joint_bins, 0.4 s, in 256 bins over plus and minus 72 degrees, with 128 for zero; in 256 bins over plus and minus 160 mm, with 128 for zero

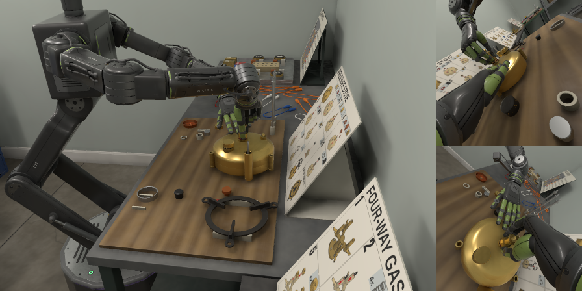R joints 85 49 -89 62 124 -74 -76, 548 -289 115, -1 0 -100, 11 99 0, 21, tips 15 28 125, 25 64 126, 6 64 126, -10 40 66, -21 39 59. L joints 61 9 -77 68 97 -34 -45, 511 -153 31, 7 -37 -93, -17 91 -38, 29, tips 55 -104 74, 26 -143 98, 4 -154 102, -18 -145 97, -40 -123 85. Torso joints 377. Base. Camera 492 -1297 601, -2 89 -46, 100 -1 -5

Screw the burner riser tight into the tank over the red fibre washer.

128 128 128 128 128 128 128 12 130 142 122 126 124 125 127 124 124 128 128 126 128 128 126 128 128 128 128 128 128 128 38 128 128 128 128 127 126 128 127 128 128 128 128 128 128 128 128 128 128 128
